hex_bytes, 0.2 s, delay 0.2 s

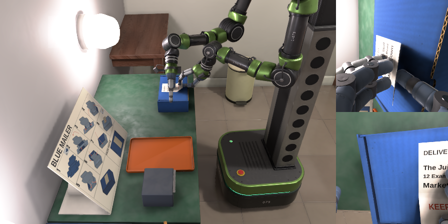R -23 859 1192, -4 99 -13, 3 14 99, 126, tips 0 -75 146, 12 74 147, -12 75 146. L 31 857 1263, -83 56 3, 56 83 -2, 3, tips 0 13 146, 12 -7 146, -12 -8 146. Base. Camera 953, -3 64 77, 100 5 0

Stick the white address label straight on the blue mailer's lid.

80080080080080080010A8008008008007F17FB8007F48027FC8127E5800800800DCC80080F803800800800800800800800800800
